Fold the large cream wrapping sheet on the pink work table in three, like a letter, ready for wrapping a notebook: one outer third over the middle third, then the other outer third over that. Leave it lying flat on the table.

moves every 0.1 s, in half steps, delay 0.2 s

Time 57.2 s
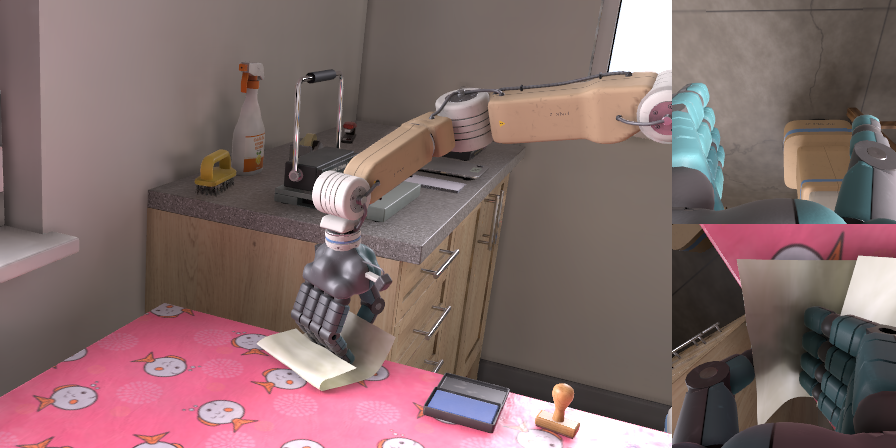C517 R520646567514599510419517444025t500480678i543531682m514531682r486531682l457531682e568553616 L697651384500600501407500538157t500597680i543407683m514407683r486407683l457407683e734581458

R518510477501528496500t500506498i500498500m500498500r500498500l500498500
R518510475501528496500t500510497i500497500m500497500r500497500l500497500
R517510474501528496500t500509497i500498500m500498500r500498500l500498500
R516510476501530496500t500511496i500497500m500497500r500497500l500497500
R515508478500530496500t500508498i500498501m500498501r500498501l500498501
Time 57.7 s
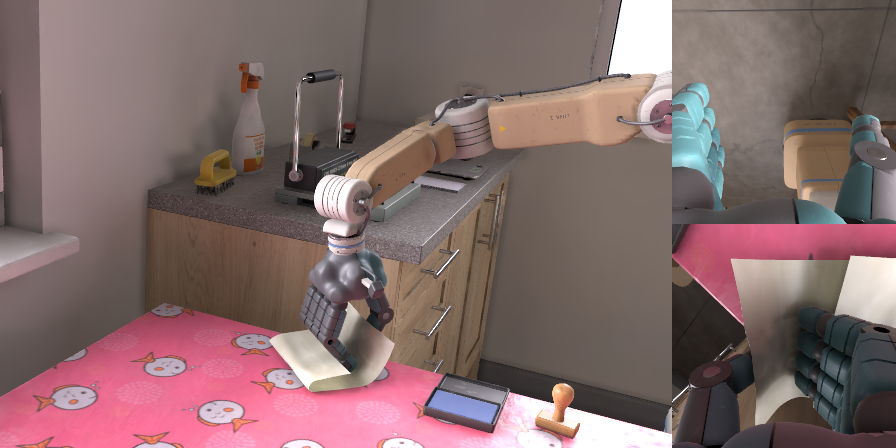C517 R523646562516598507409517463014t500485676i543525681m514525681r486525681l457525681e568555614 L697651384500600501407500538157t500597680i543407683m514407683r486407683l457407683e734581458

R514508480500528494500t500509497i500497500m500497500r500497500l500497500
R511508478501530486500
R509506478502530479500t500507498i500497500m500497500r500497500l500497500
R511506477501528477500t500505499
R511508478499528476500t500506499i500498501m500498501r500498501l500498501
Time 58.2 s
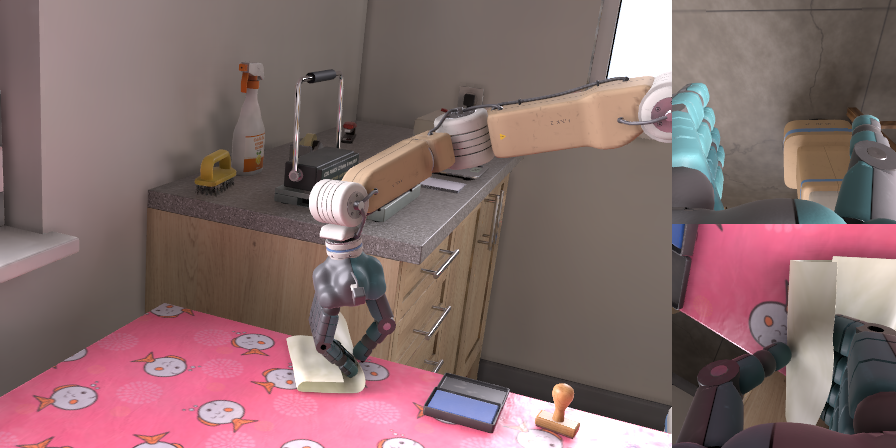C517 R524646556523597503403524490000t500495673i543519680m514519680r486519680l457519680e568560610 L697651384500600501407500538157t500597680i543407683m514407683r486407683l457407683e734581458

R510508480498530478500t500506498i500498501m500498501r500498501l500498501
R512508481498528478500t500507497i500498500m500498500r500498500l500498500
R512510481496528477500t500508497i500497500m500497500r500497500l500497500
R514510482494530478500
R515510484493528480500
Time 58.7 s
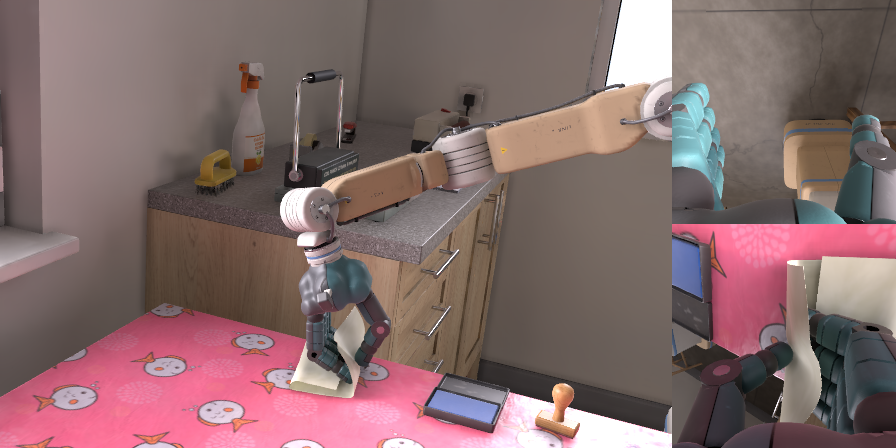C517 R525646549544590492412544517000t500497674i543516680m514516680r486516680l457516680e566568596 L697651384500600501407500538157t500597680i543407683m514407683r486407683l457407683e734581458

R514510486493524480500i500498500m500498500r500498500l500498500
R511510489493520480500t500509496
R509510493492514482500i500497500m500497500r500498500
R510510495l500498500
Rr500498500
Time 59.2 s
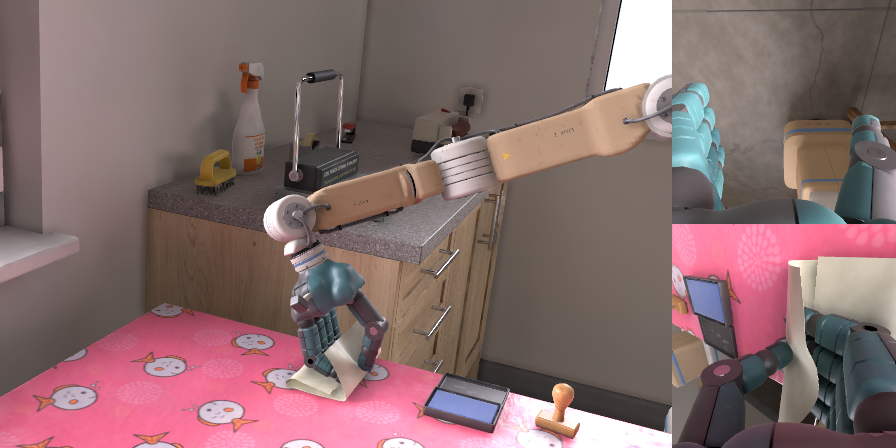C517 R526646546555581478425559530000t500497674i543515681m514515681r486515681l457515681e565570589 L697651384500600501407500538157t500597680i543407683m514407683r486407683l457407683e734581458

Rt500510496l500498500
Rr500497499
Rl500497499
R507510498501504503500t500509496
R504508491506514513500t500501500i500499501m500499501r500499501l500499501
R502504484509520521500t500488504i500503502m500503502r500503502l500503502
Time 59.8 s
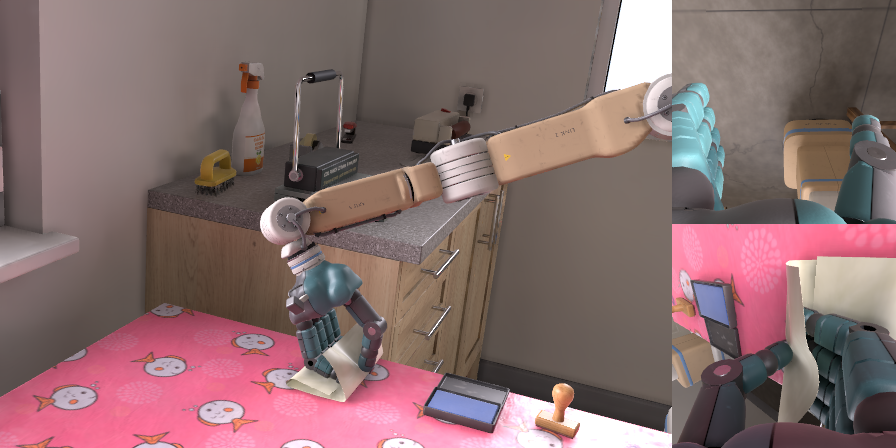C517 R526646546556579477427561530000t500496675i543514681m514514681r486514681l457514681e565570585 L697651384500600501407500538157t500597680i543407683m514407683r486407683l457407683e734581458

R501504481510524523500t500483505i500504502m500504502r500504502l500504502
R498504478511526521500t500481505i500507502m500507502r500507502l500507502
R496502477513526522500t500484504i500510503m500510503r500510503l500510503
R494504476515524523500t500492502i500510503m500510503r500510503l500510503
R494506476515524521500t500493501i500514503m500514503r500514503l500514503
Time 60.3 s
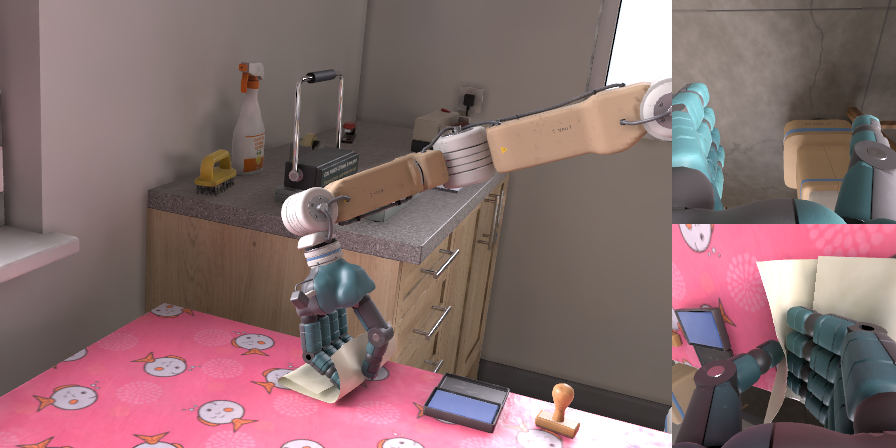C517 R525646541538589477424545548004t500484679i543514682m514514682r486514682l457514682e567566602 L697651384500600501407500538157t500597680i543407683m514407683r486407683l457407683e734581458

R495492479513520516500t500496500i500513503m500513503r500513503l500513503
R498460488505512509500t500494500i500516502m500516502r500516502l500516502
R502426494497504501500t500497500i500510501m500510501r500509501l500507501
R508406501t500495499i500503499m500503499r500502499l500502499
R510402502497500497500t500495500i500498499m500498499r500498499l500498499
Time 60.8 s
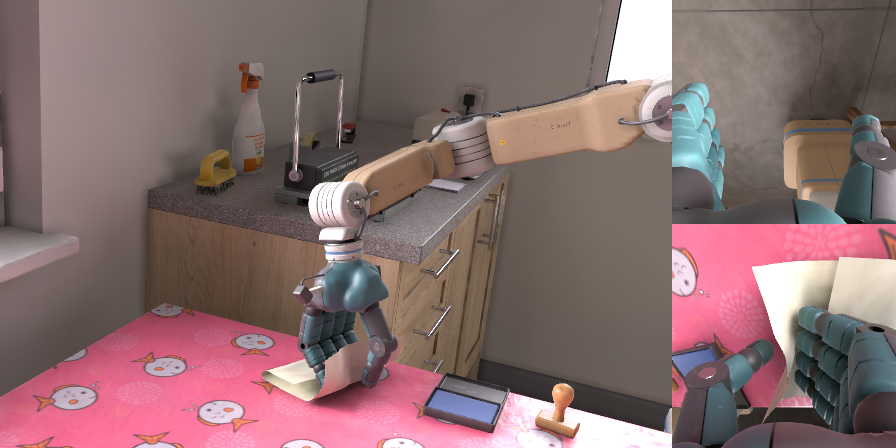C517 R523643536519597483429526565029t500473681i543528685m514528685r486528685l457528685e567562606 L697651384500600501407500538157t500597680i543407683m514407683r486407683l457407683e734581458

R509406499t500494500i500500499m500499499r500499499l500499499
R505422498497500497500
R504454501i500501500
hold
hold
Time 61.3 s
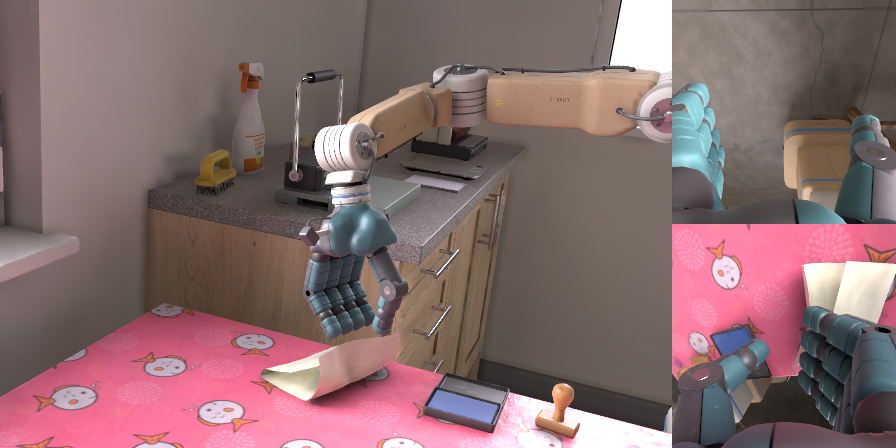C517 R524620534521596481429529565038t500467681i543531684m514531684r486531684l457531684e563539610 L697651384500600501407500538157t500597680i543407683m514407683r486407683l457407683e735582458

hold
hold
hold
R507494505
hold
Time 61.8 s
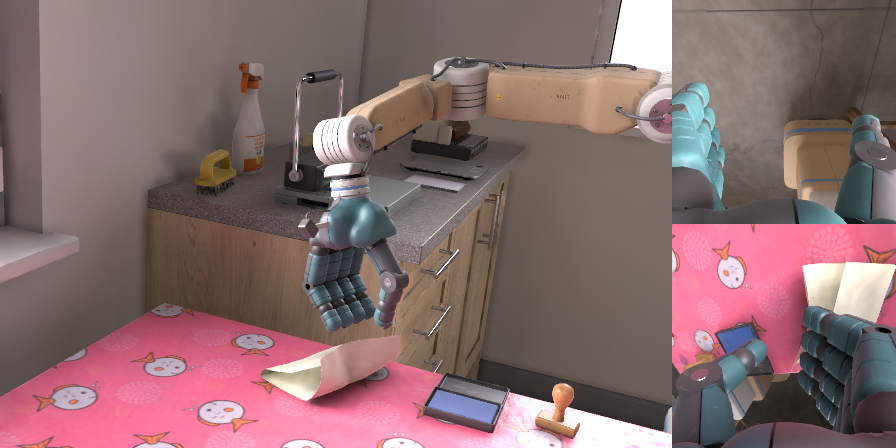C517 R524619534522596480430529565039t500466681i543531684m514531684r486531684l457531684e563537610 L697651384500600501407500538157t500597680i543407683m514407683r486407683l457407683e735582458

hold
hold
R503482503t500497500i500503500m500503500r500503500l500503500
R503470503t500498500i500502500m500502500r500502500l500502500
R505466504t500494500i500506500m500506500r500506500l500506500
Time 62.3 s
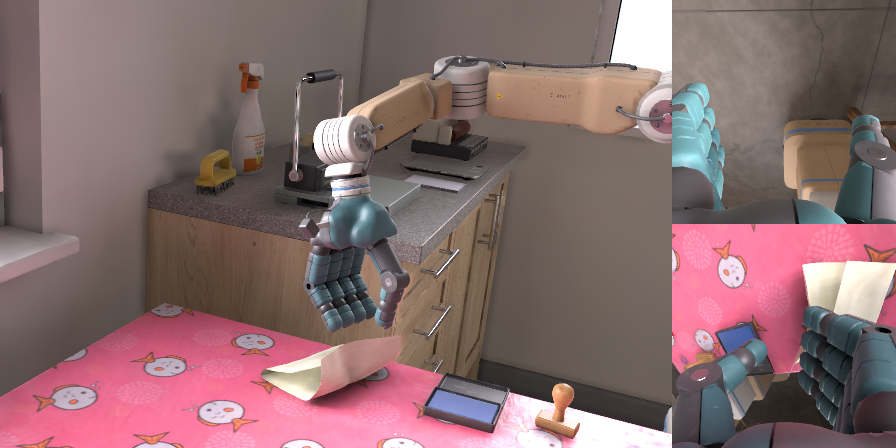C517 R524618535522596480430530565039t500466681i543531684m514531684r486531684l457531684e563537610 L697651384500600501407500538157t500597680i543407683m514407683r486407683l457407683e735582458

R507468505t500498500i500502500m500502500r500502500l500502500
R505470504t500493500i500506500m500506500r500506500l500506500
R503472503t500498500i500501500m500501500r500501500l500501500
R502476501502506501500t500493500i500506500m500506500r500506500l500506500
R500478494501514503500t500498500i500501500m500501500r500501500l500501500
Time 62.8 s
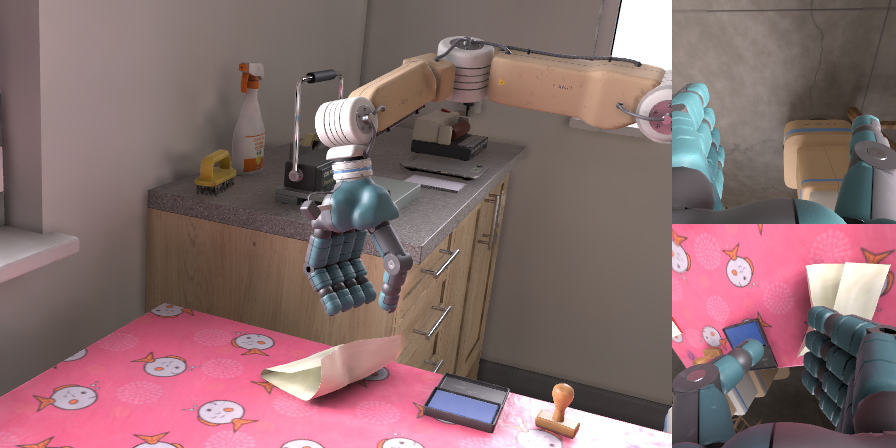C517 R524611534522596480430529565050t500461681i543537684m514537684r486537684l457537684e563528609 L697651384500600501407500538157t500597680i543407683m514407683r486407683l457407683e735582458

R495484485503528503500t500493500i500506500m500506500r500506500l500506500
R490486481505542504500t500498500i500501500m500501500r500501500l500501500
R487492478507558505500t500493500i500507500m500507500r500507500l500507500
R484496474510572506500t500498500i500502500m500502500r500502500l500502500
R485498473513582505500t500493500i500507500m500507500r500507500l500507500
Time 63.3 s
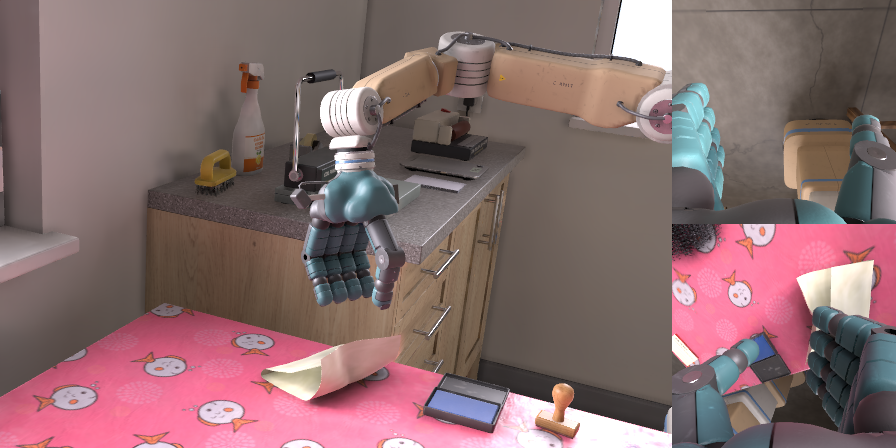C517 R520608529512597479454524585061t500456681i543542684m514542684r486542684l457542684e563527608 L697651384500600501407500538157t500597680i543407683m514407683r486407683l457407683e735582458

R482500474514590503500t500497500i500501500m500501500r500501500l500501500
R484502481514592501500t500492500i500506500m500506500r500506500l500506500
R485502488513594499500t500497500i500502500m500502500r500502500l500502500
R487502495513592494500t500493500i500507500m500507500r500507500l500507500
R489504500514592492500t500497500i500502500m500502500r500502500l500502500
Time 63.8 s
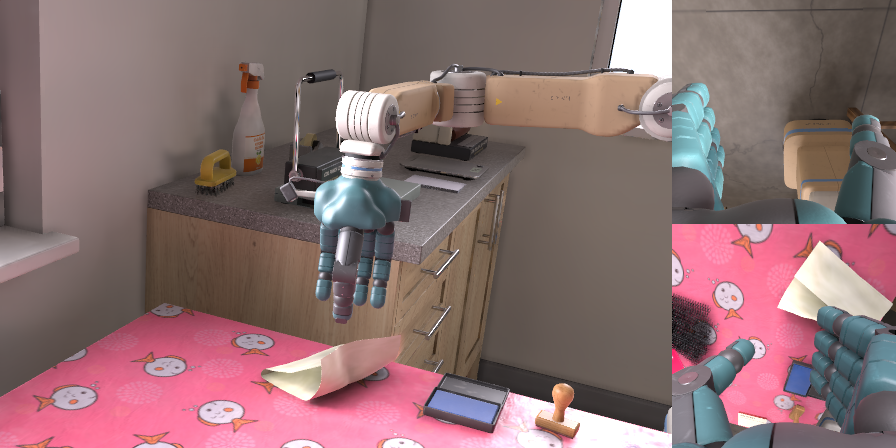C517 R515609523497599490532510594073t500449681i543548684m514548684r486548684l457548684e561544600 L697651384500600501407500538157t500597680i543407683m514407683r486407683l457407683e735582458

R493504508513592490500t500493500i500507500m500507500r500507500l500507500
R496504516511592489500t500497500i500502500m500502500r500502500l500502500
R497504525509592488500t500492500i500507500m500507500r500507500l500507500
R498506532505592487500t500497500i500502500m500502500r500502500l500502500
R502506539501592486500t500492500i500507500m500507500r500507500l500507500
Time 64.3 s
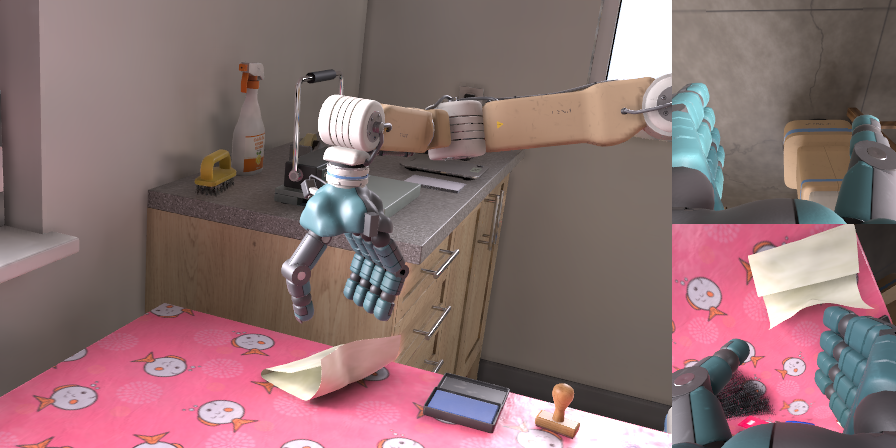C517 R512611525504600501593495536085t500444681i543554684m514554684r486554684l457554684e560554590 L697651384500600501407500538157t500597680i543407683m514407683r486407683l457407683e735582458

R503506546500590485500t500496500i500503500m500503500r500503500l500503500
R506504550497584486500t500492500i500508500m500508500r500508500l500508500
R508502550496578488500t500496500i500503500m500503500r500503500l500503500
R510502547495564490500t500492500i500507500m500507500r500507500l500507500
R512502541494548493500t500496500i500503500m500503500r500503500l500503500
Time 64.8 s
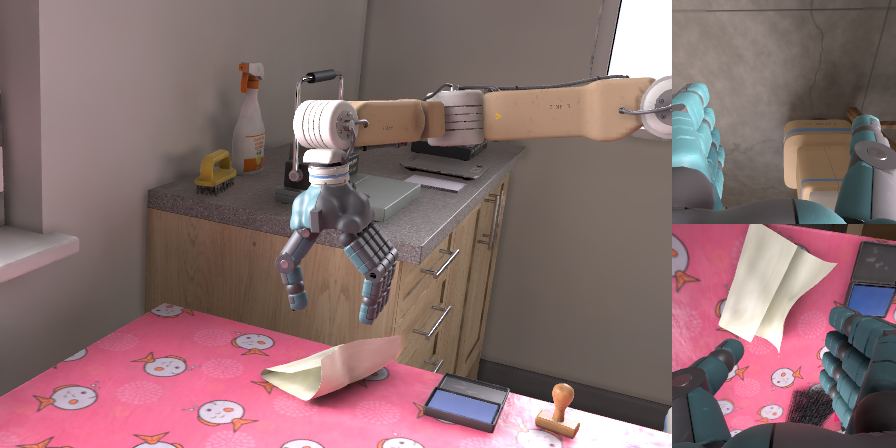C517 R512614535516599494591483463099t500437681i543561684m514561684r486561684l457561684e560549597 L697651384500600501407500538157t500597680i543407683m514407683r486407683l457407683e735582458

R509502532495532496500t500491500i500508500m500508500r500508500l500508500
R508500523497520497500t500487500i500512500m500512500r500512500l500512500
R508498512t500483500i500514500m500514500r500514500l500514500
R506496507t500484500i500512500m500512500r500512500l500512500
Rt500488499i500510499m500510499r500510499l500510499
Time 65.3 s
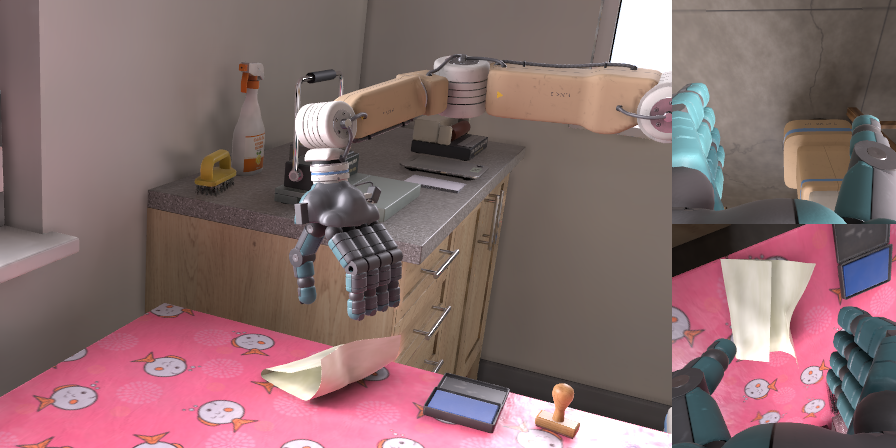C517 R514616542517597484571477434125t500424681i543575684m514575684r486575684l457575684e563536609 L697651384500600501407500538157t500597680i543407683m514407683r486407683l457407683e735581458

hold
R505500504
R502522505500502500500
R502548505i500501500m500501500r500501500l500501500
R502562505498502499500
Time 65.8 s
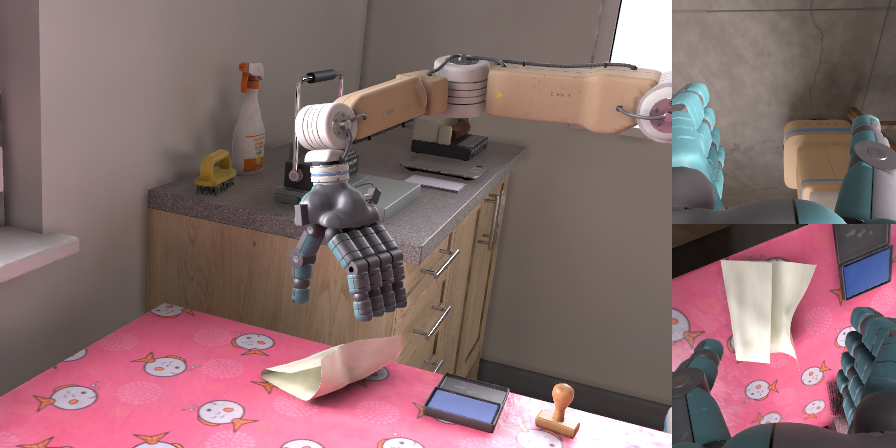C517 R514616543517597484572477434146t500413681i543584683m514584683r486584683l457584683e563536609 L697651384500600501407500538157t500597680i543407683m514407683r486407683l457407683e735582458

R500560504498502499500i500501500m500501500r500501500l500501500
R500558504
R502556505499502502500
R503540503499502502500
R503522503
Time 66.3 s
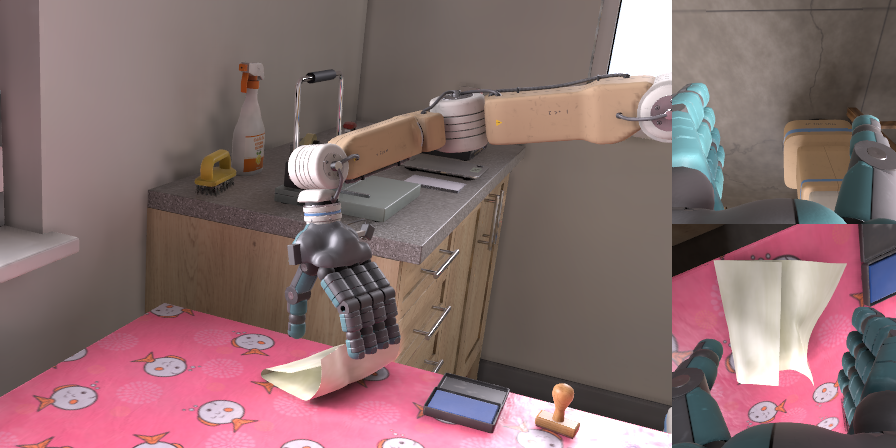C517 R513635543518597483570475433147t500412681i543585683m514585683r486585683l457585683e564554607 L697651384500600501407500538157t500597680i543407683m514407683r486407683l457407683e735582458

R504514501
R503514503t500502499i500497500m500497500r500497500l500497500
R500506504498500499500t500502501i500498501m500498501r500498501l500498501
R498498506t500502500i500497500m500497500r500497500l500497500
R498494506i500499500m500499500r500499500l500499500
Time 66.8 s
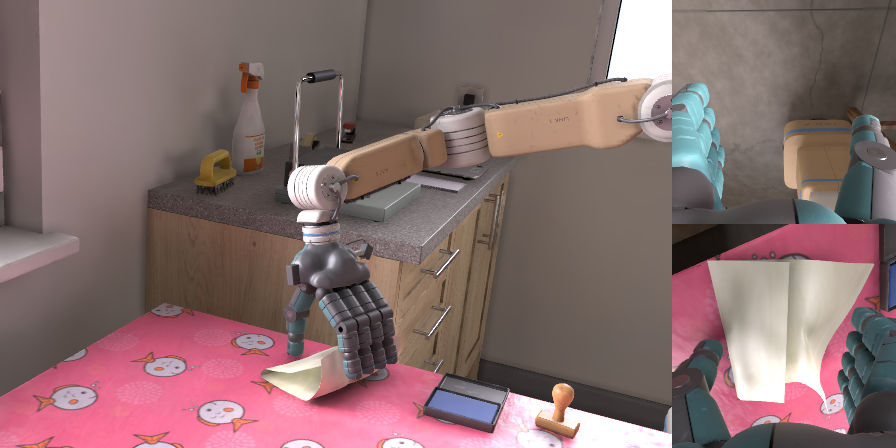C517 R513641543518597483570475433145t500413680i543584683m514584683r486584683l457584683e565559605 L697651384500600501407500538157t500597680i543407683m514407683r486407683l457407683e735582458

R500494506498502499500t500507502i500497501m500497501r500497501l500497501
R499496508t500501500i500498500m500498500r500498500l500498500
R499496508498500499500t500504500i500496500m500496500r500496500l500496500
R498496506t500502499
R498496506498500499500t500505499i500496500m500496500r500496500l500496500
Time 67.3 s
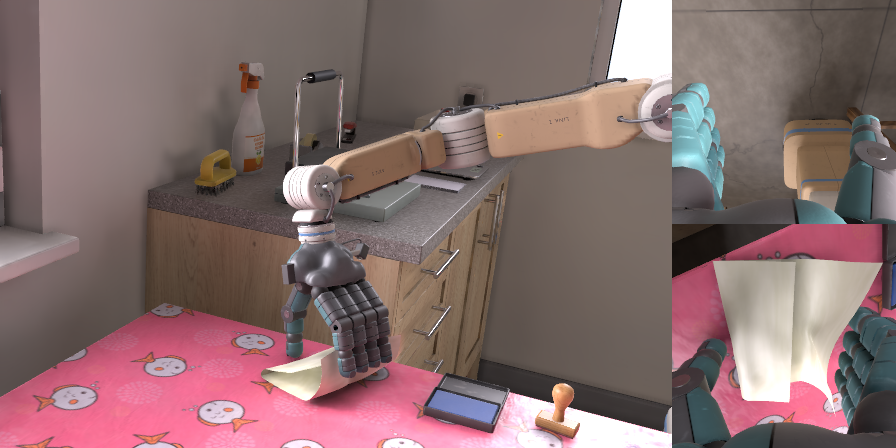C517 R511641545519596481569473433138t500417681i543581684m514581684r486581684l457581684e565559605 L697651384500600501407500538157t500597680i543407683m514407683r486407683l457407683e735582458

R499496508499500497500t500503500i500496500m500496500r500496500l500496500
R499496508499500497500t500505500i500496500m500496500r500496500l500496500
R497496507498500499500i500496500m500496500r500496500l500496500
R498496506498500499500t500506500i500494500m500494500r500494500l500494500
R500496506496500499500i500496500m500496500r500496500l500496500
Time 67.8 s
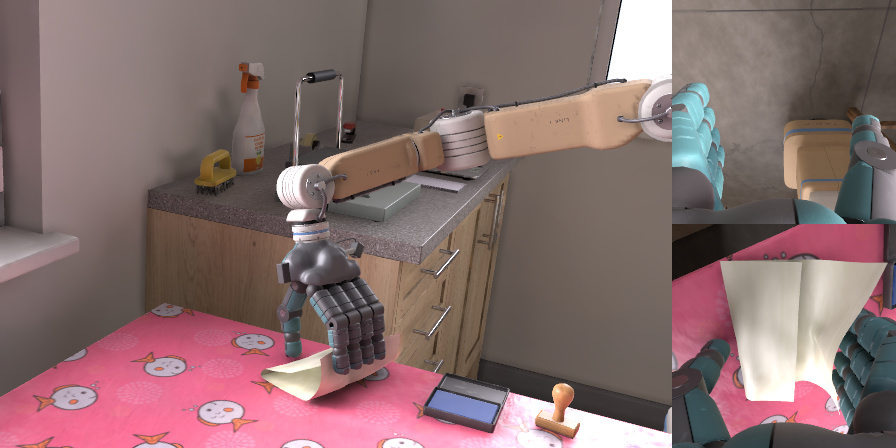C517 R510641546521596480568471433127t500422681i543575684m514575684r486575684l457575684e565560604 L697651384500600501407500538157t500597680i543407683m514407683r486407683l457407683e735582458

R500496506t500506500i500494500m500494500r500494500l500494500
R499496508497500497500t500509500
R499496508t500506500i500494500m500494500r500494500l500494500
R500496506497500497500
R500496506t500506500i500494500m500494500r500494500l500494500
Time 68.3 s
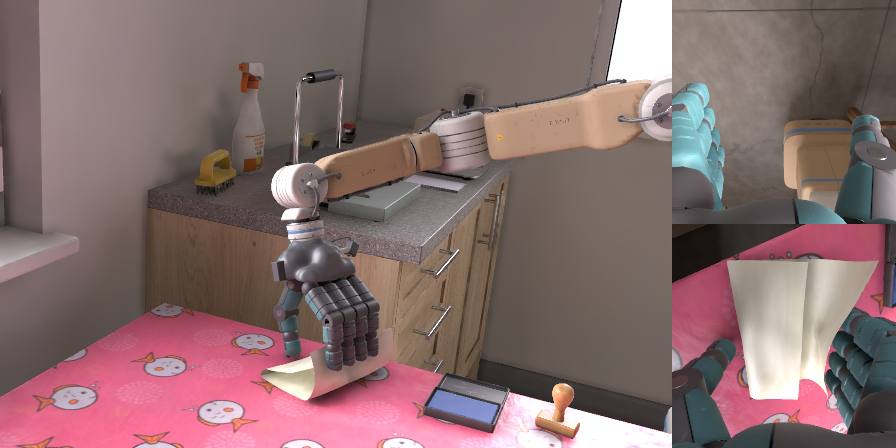C517 R508641548523595478568468434111t500430681i543567684m514567684r486567684l457567684e565560602 L697651384500600501407500538157t500597680i543407683m514407683r486407683l457407683e735582458

R497498507496500499500t500504500
R499498508497500497500t500506500i500494500m500494500r500494500l500494500
R500498506497500497500
R500498506495500496500t500507500i500496500m500496500r500496500l500496500
R500498506t500504500i500495500m500495500r500495500l500495500
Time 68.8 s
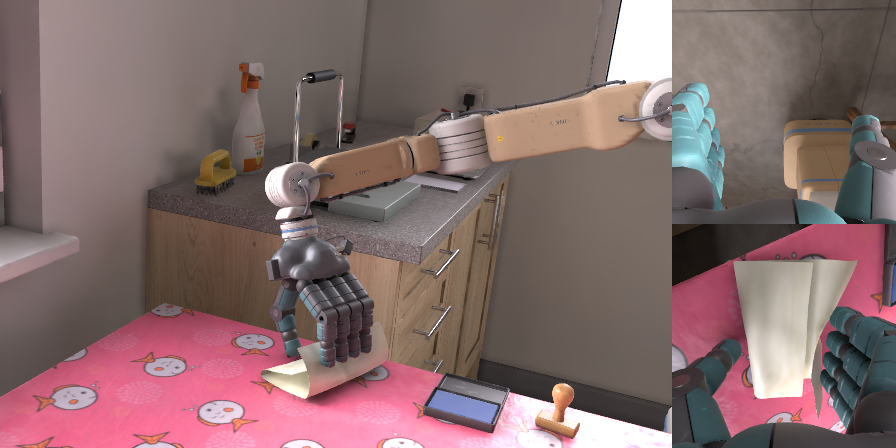C517 R507641549525594476567465435099t500436681i543560684m514560684r486560684l457560684e564561600 L697651384500600501407500538157t500597680i543407683m514407683r486407683l457407683e735582458

R500498506497500497500t500507500i500495500m500495500r500495500l500495500
R500498506497500497500t500505500i500495500m500495500r500495500l500495500
R500500504t500507500i500495500m500495500r500495500l500495500
R502500505i500495500m500495500r500495500l500495500
R502500505498500499500t500505500i500495500m500495500r500495500l500495500
